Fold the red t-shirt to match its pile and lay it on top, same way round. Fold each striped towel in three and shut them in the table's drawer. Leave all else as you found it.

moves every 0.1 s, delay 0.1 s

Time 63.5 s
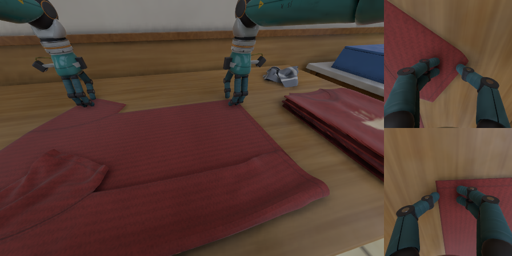C543 R537559352500600500520500402033t500475645i512524647m488524647e561489283 L408558353500600500479500598032t500525646i512476647m488476647e409481281 E500542

Li500501499m500501499
R500501500
R500502500 L500502500t500501500i500500499
R500503500
R500503501 L500503500
R500503501
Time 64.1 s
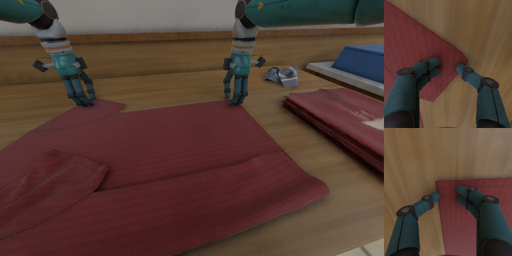C543 R537559352500600500520500402032t500475645i512524647m488524647e561489283 L408558353500600500479500598031t500525646i512476646m488477646e409481281 E500542

R500503500 Lm500499500
R500503500
Lt500502500i500500501
R500503501
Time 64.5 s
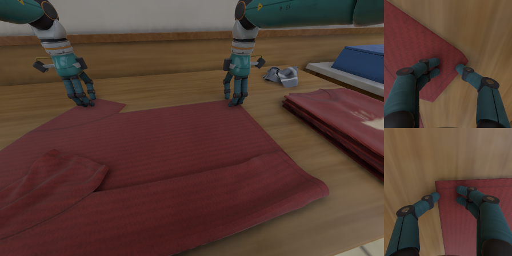C543 R537560352500600500520500402032t500475645i512524646m488524646e561489283 L408558353500600500479500598031t500525645i512476646m488476646e409481281 E500542

hold
Ri500500501 Lt500502501m500500501
Li500499501
Rt500505500i500496500m500496500 Lt500496500i500504500m500504500
Ri500495500 Li500505500m500505500
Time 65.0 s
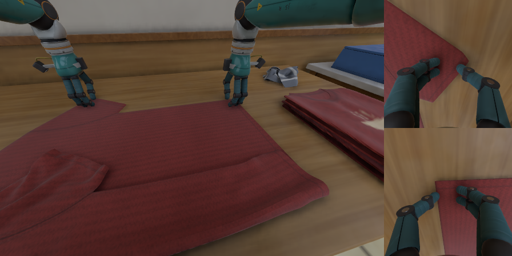C543 R537560352500600499520499402032t500475645i512524646m488524646e560489283 L408558353500600500479500598032t500525645i512477646m488476647e409481281 E500542

R500502501t500505500m500496500 Lt500495500m500505500
Rt500505500i500496500m500496500 L499502500t500496500i500505500m500505500
Rt500505500i500496500m500496500 Lt500496500i500505500m500505500
Rt500505500i500496500m500496500 Lt500496500i500505500m500505500
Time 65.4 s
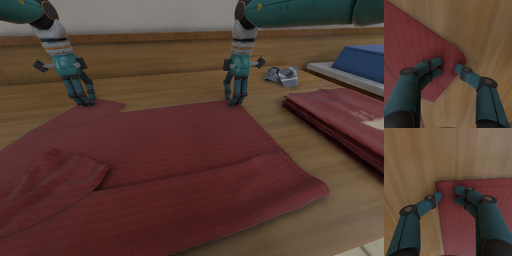C543 R537560352500600499520499402022t500480645i512520646m488520646e560489283 L408558353500600500480500598023t500521645i512481646m488481647e409481281 E500542

Rt500505500m500496500 L500502500t500496500i500505500m500505500
Rt500505500i500496501m500496501 Lt500496500i500505500m500505500
Rt500505500m500496501 L500503500t500496500i500505500m500505500
R500503501t500505500i500496500m500496500 Lt500496500i500505500m500505500
